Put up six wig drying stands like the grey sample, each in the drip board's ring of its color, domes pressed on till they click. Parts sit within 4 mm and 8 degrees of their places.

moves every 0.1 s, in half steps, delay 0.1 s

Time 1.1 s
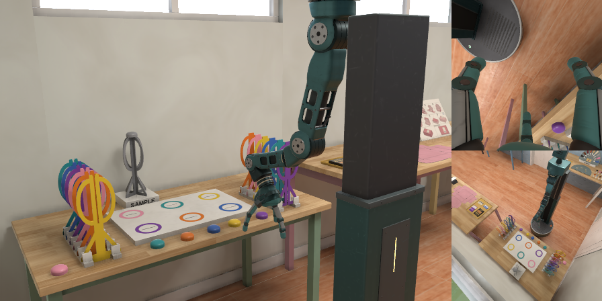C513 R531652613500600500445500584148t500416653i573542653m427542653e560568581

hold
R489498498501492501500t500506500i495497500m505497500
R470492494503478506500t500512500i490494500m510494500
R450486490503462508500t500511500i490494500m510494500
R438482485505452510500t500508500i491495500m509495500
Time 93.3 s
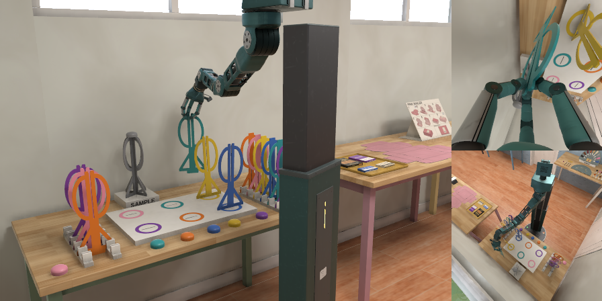C513 R444572770459591499515506401000t500489652i506504650m494503651e497529693

Ri488481487m518476480
Ri488481487m518476480
R497502495i488481488m518476481
R488510477497494499500i488481488m518476481
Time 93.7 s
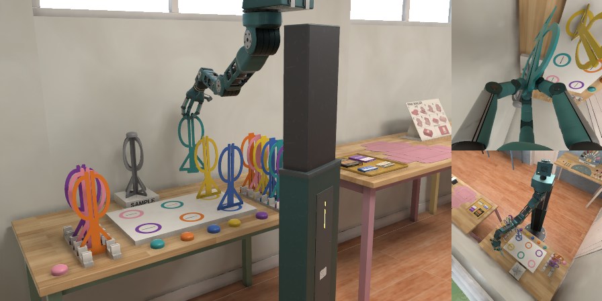C513 R444572770459591500515507401000t500490652i506504650m494503651e497529693

R478518448495488499500i488480488m518476481
R467524417493480500500i488480488m518476481
R459528392493476500500i488480488m518477481
R456532380496472498500i488480488m518477481
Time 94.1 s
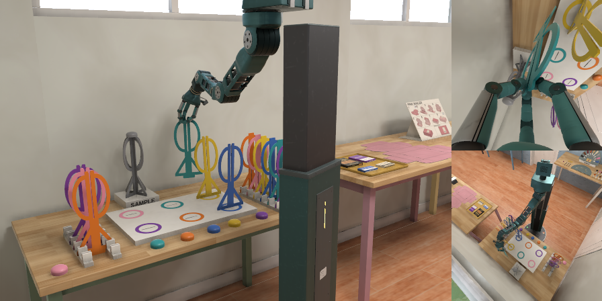C513 R438576755460591491527502404000t500490652i506504650m494503651e495538685

R454534376498472497500i488480488m518477481
R458534376500472493500t499532476i488480487m518477481
R464534377503472489500i488480487m518477481
R476532386506474483500i488480488m518477481
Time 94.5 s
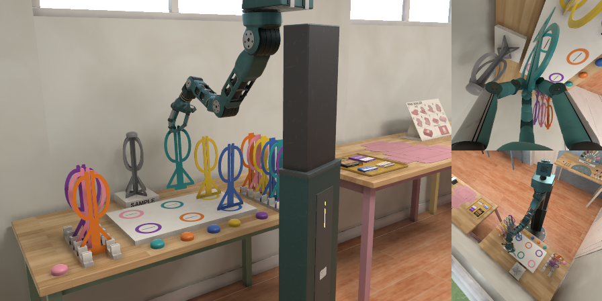C513 R429583729467593485545502411000t500490652i506504650m494503651e493550671

R485528402508478481500i488480488m518477481
R490524429507486484500i488480488m518477481
R490522457504492491500t499532476i488480488m518477481
R496512481501496495500t499532476i488480488m518477481
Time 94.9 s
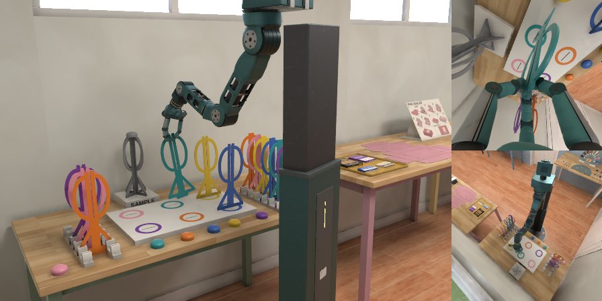C513 R427589713479597487555501416000t500490652i506504650m494503651e492555661

Rt499532476i488480488m518477481
R501500502t499532476i488480488m518477481
Rt499532476i488480488m518477481
R497502499t499532476i488480488m518477481
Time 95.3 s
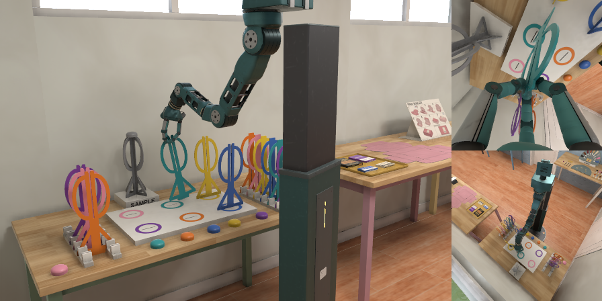C513 R427590713480597487556500417000t500490652i506504650m494503651e492555661

R492516498502498499500t499532476i488480488m518477481
R485528495i488480487m518477481
R481524492501498497500i488480487m518477481
R480512491i488480487m518477481
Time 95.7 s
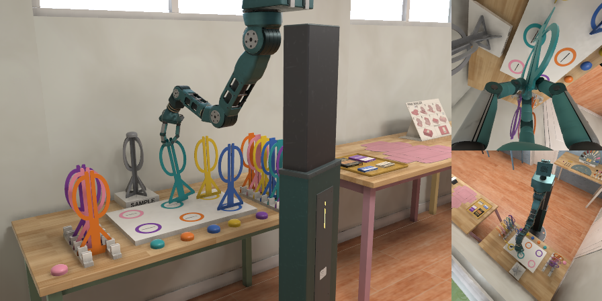C513 R425594712481597487557500418000t500490652i506504650m494503651e491555660

R475504489t499532476i489480488m518477482
R473502486i489480488m518477482
R468500486i489480488m518477481
R470500488i489480488m518477481
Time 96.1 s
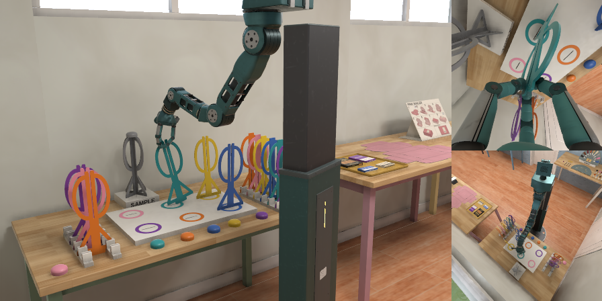C513 R419594709482597487557500418000t500490652i506504650m494504651e488554660

R470500488501500502500t499532475i489480488m518477481
R470500488t499532475i489480488m518477481
R468500486t499532475i489480488m518477481
R479498492499500503500i489480488m518477481
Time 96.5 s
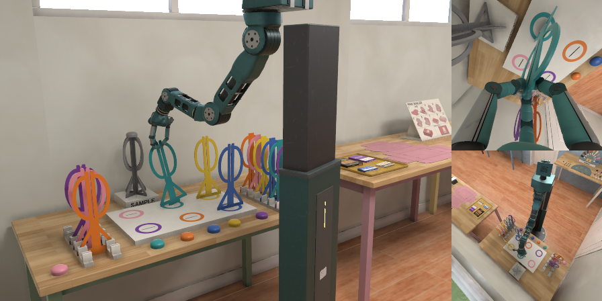C513 R413595707481597487557500418000t500490652i506504650m494503651e484552659

R519498512493500511500i489480488m518477481
R558498531487500522500t499532475i489480488m518477481
R574500538484500524500t499532475i489480488m518477481
R562502533486500520500i489480488m518477481
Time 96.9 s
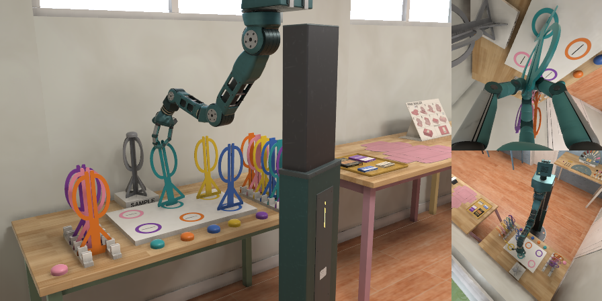C513 R420594711470593480557500418000t500490652i506504650m494503651e492555661

R531508525492500510500i489480488m518477481
R503512517494500501500i489480488m518477481
R488512512495500496500i489480488m518477481
R488508512495500496500i489480488m518477481
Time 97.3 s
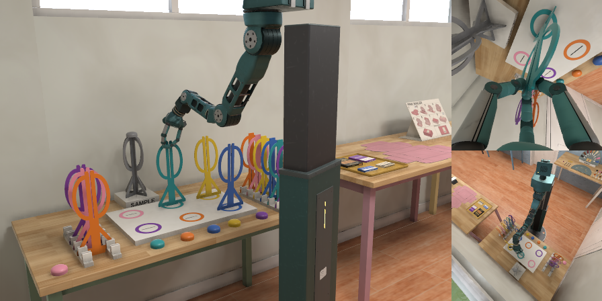C513 R423596715467591475557498418000t500490652i506504650m494503651e494554665

R495504508i489480488m518477481
Ri489480488m518477481
Ri489480488m518477481
R500500500i489480488m518477481
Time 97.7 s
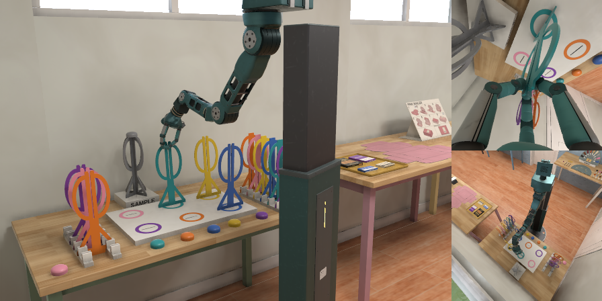C513 R423596716468591473557496418000t500490652i506504650m494503651e493553666

Rt499524484i491486492m514483487
R497500502t500507496i498496498m504495497
R498498504t500499500i501500500m499500500
Rt500499500i501501500m499501500
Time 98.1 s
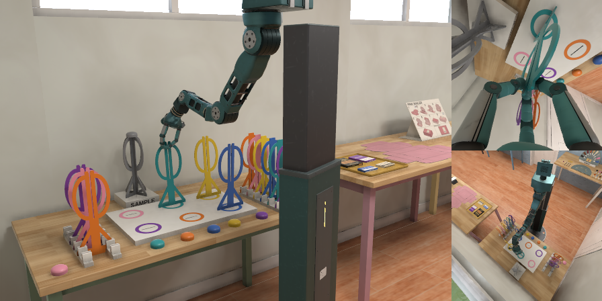C513 R422596716468591474557496418003t500487652i507504651m493504652e493553666

Rt500499500i502501500m499501500
Rt500499499i502501500m498501500
Rt500495499i506504500m492505500
Rt500492499i509505501m490506500
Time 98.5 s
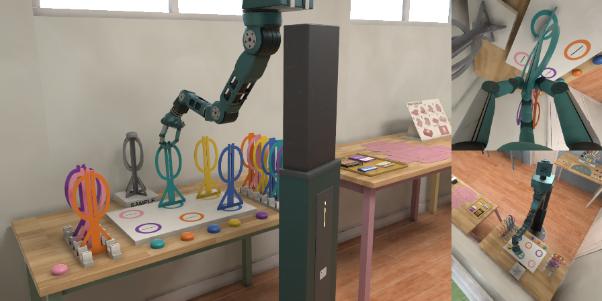C513 R423596716468591474557496418009t500484652i510506650m490506652e493552666

Rt500494501i508504502
R501498502t500498501m496502501
R506482506
R511464510
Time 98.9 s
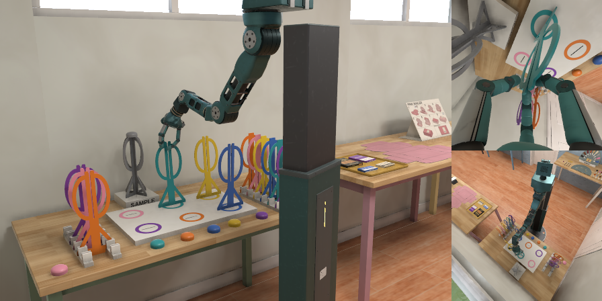C513 R423595717468591474557496418024t500479653i517510652m482510652e493552667

R507454503499500498500
R496456489
R473468463
R455480436
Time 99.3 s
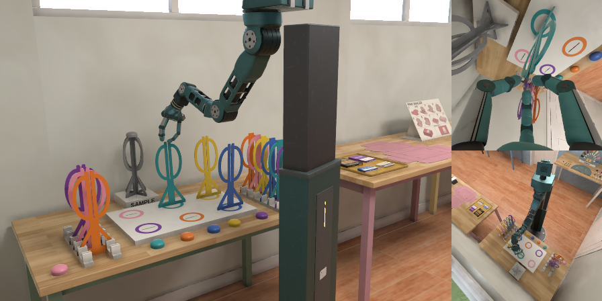C513 R422587714468591473557496418024t500479653i517510652m482510652e491551667

R442492411501500497500
R440496396500498496500
R442500388498498497500
R446500386
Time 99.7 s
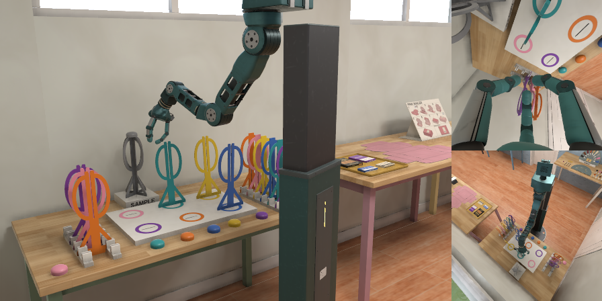C513 R410585694471592473557494418024t500479653i517510652m482510652e486554657

R448500386497500499500
R448498386
R448498386499500498500
R450498385
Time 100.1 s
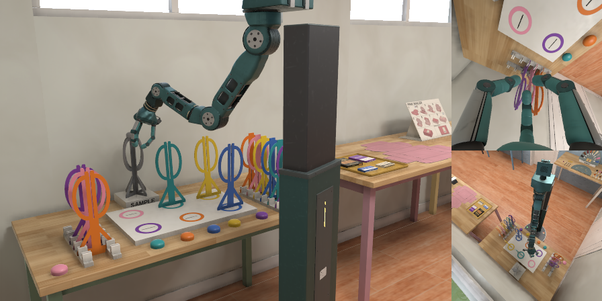C513 R399585671471592472557493418024t500479653i517510652m482510652e482555646

R451498383500500500500
R454496383
R456496384501500502500
R458496383
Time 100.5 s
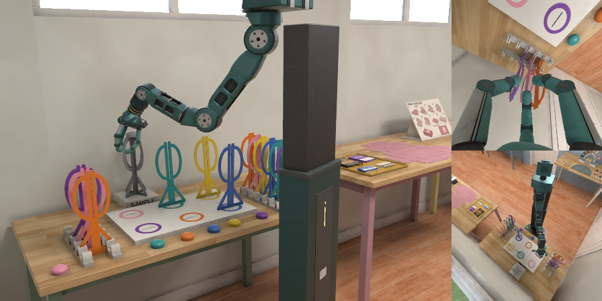C513 R390585647471592473557494418024t500479653i517510652m482510652e477554635

R460498382500502504500
R462498381501502506500
R462498381
R465498383503500505500
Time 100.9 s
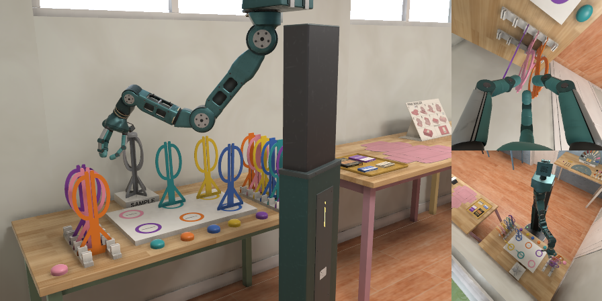C513 R381584622468591474556496417024t500479653i517510652m482510652e472552624

R471504396503502505500
R478512413503502505500
R484516438
R489518462
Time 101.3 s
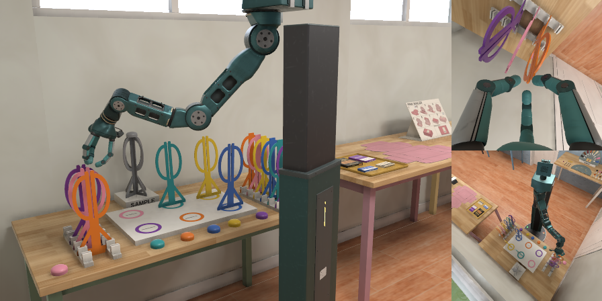C513 R376586604465591477555500417024t500479653i517510652m482510652e469549614

R495512484
R498504497
hold
hold
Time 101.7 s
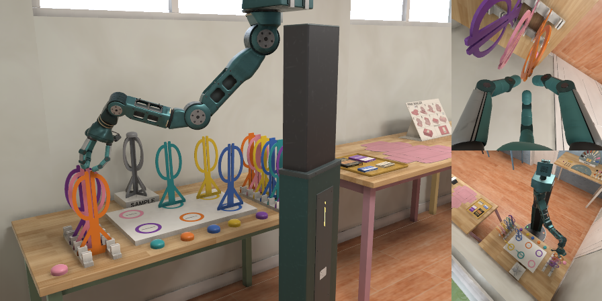C513 R375588602465591476555500417024t500479653i517510652m482510652e469548613

R492522495t500503500i498499500m502499500
R485542490t500505500i496498500m504498500
R481548488t500505500m504497500
R485536490t500505500i496498500m504497500
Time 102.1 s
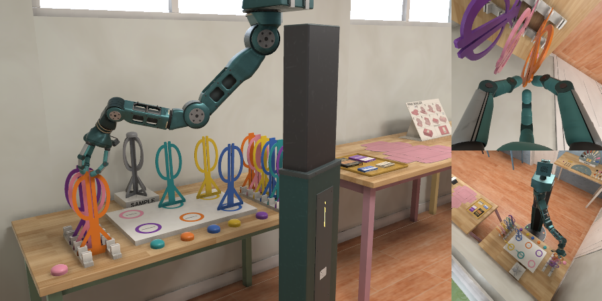C513 R373595600465591476555499417017t500484653i515508652m485509653e467546613

R491520493t500505500i496498500m505497500
R499506498501500502500t500505500i496498500m505497500
Rt500505500i496497500m505497500
Rt500500499i495497500m505497500
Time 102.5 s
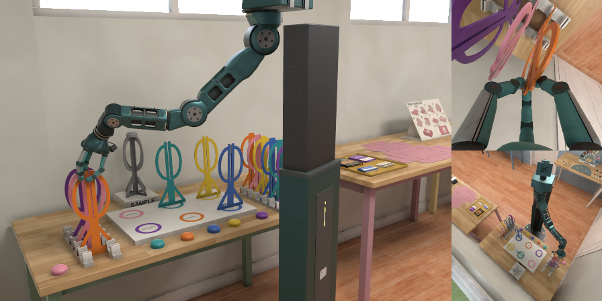C513 R372597599465591477556500417008t500488653i511506653m489506653e467545612

Rt500500499i500500499m506496499
Rt500509496i493496496m508495495
Rt500520490i481489486m518489486
Rt500528483i472484477m528484476
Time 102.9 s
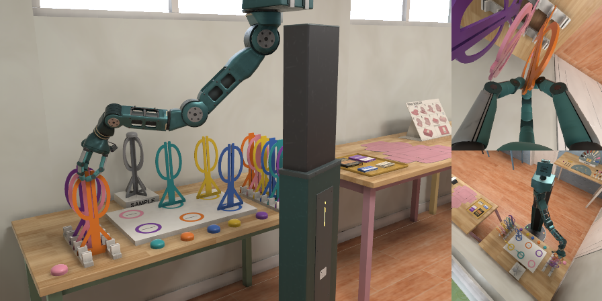C513 R372597599465591477555500417002t500489653i507504651m493504652e467546612

Rt500529481i471483475m530482473
Rt500529481i473484476m529483474
R500496500i473484477
R500478500i474484477m528483474
R500458500
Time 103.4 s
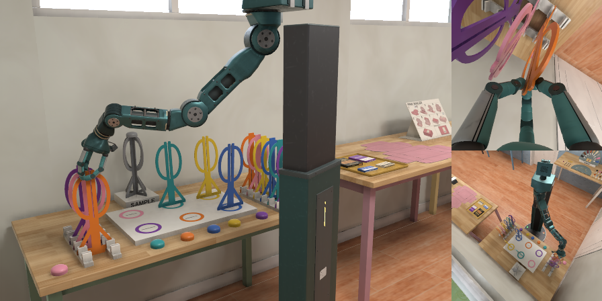C513 R372596599465591477555500417000t500489653i506503650m494503652e467545612

R500444500i474483477m528482474
R504440502i474483477m528482475
R513444513i474483477m527482475
R527454530i474483477m527482475
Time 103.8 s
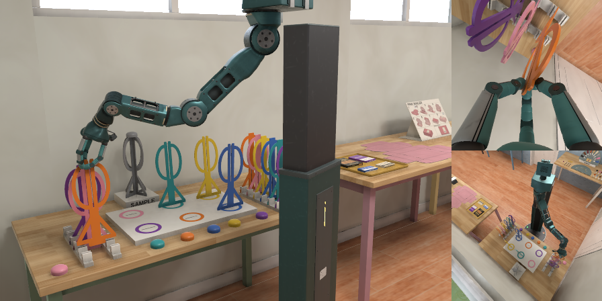C513 R373584600464591477555500417000t500489653i506503650m494503652e467545612

R552468555499498498500i475483477m527482475
R575478574i475483477m527482475
R589488587497496499500i475483478m527482475
R595496590i475482478m527481475
